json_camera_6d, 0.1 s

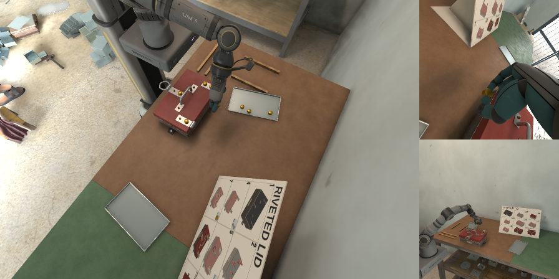R 26 -117 674, 1 36 93, -40 85 -33, 5, tips 15 27 90, 15 51 91, 5 37 55. Base. Camera 702, -1 -35 -94
{"arm": {"position": [0.026, -0.117, 0.674], "rotation": [0.915, 0.373, -0.154, -0.403, 0.854, -0.328], "gripper": 0.005, "thumb": [0.015, 0.027, 0.090], "index": [0.015, 0.051, 0.091], "middle": [0.005, 0.037, 0.055]}, "base": [0.000, 0.000, 0.000]}

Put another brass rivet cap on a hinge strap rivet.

{"arm": {"position": [-0.053, -0.101, 0.668], "rotation": [0.801, 0.561, -0.209, -0.599, 0.748, -0.288], "gripper": 0.001, "thumb": [0.015, 0.029, 0.089], "index": [0.015, 0.048, 0.090], "middle": [0.005, 0.037, 0.056]}, "base": [0.000, 0.000, 0.000]}
